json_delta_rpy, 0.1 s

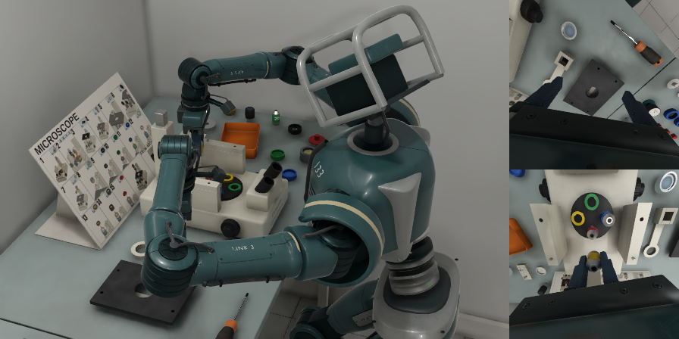R 489 -154 186, 1 0 -100, -22 98 0, 23. L 392 154 180, 1 0 -100, -39 92 0, 110. Base. Camera -169 1226 1161, 29 -77 -56, -94 -34 -1

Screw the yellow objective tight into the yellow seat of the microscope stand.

{"right": {"position": {"x": -14.7, "y": -9.4, "z": -14.5}, "rotation": {"roll": -0.3, "pitch": -0.1, "yaw": 5.5}, "grip": 0.00}}
